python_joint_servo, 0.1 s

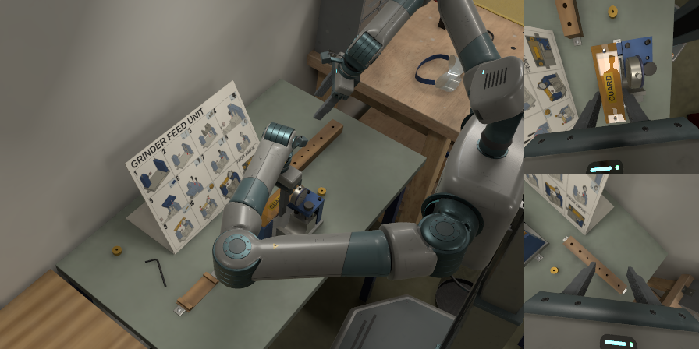R joints 119 47 -114 132 -100 71 61, 546 -206 188, 39 3 -92, 40 -91 14, 74. L joints 87 38 -85 120 -90 94 -17, 510 143 115, 0 -1 -100, -99 17 -1, 49. Torso joints 728. Camera 72 1131 1487, 28 -59 -76, -88 -48 4
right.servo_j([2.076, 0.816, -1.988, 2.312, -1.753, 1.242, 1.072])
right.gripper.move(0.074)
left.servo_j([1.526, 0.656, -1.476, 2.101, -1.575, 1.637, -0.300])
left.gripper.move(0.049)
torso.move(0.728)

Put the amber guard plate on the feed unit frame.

left.servo_j([1.515, 0.656, -1.483, 2.101, -1.589, 1.633, -0.300])
left.gripper.move(0.039)
